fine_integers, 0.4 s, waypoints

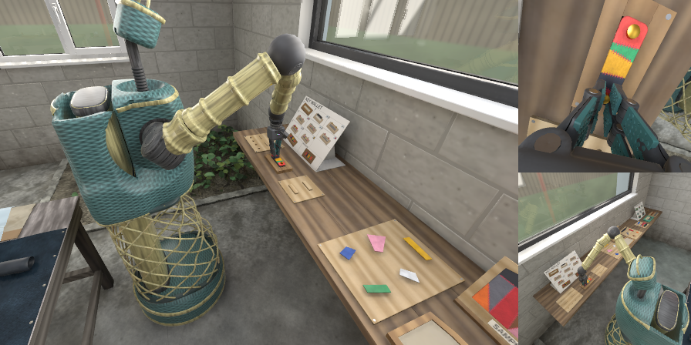R 633 -46 54, 1 0 -100, -100 0 -1, 9. Base. Camera 32 -1070 733, 36 74 -57, 90 -44 1
63323,-4567,5446,-22145,22246,-110,942,0,0,0

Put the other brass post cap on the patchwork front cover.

63341,-4597,5322,-22140,22273,-95,1956,16,0,-6
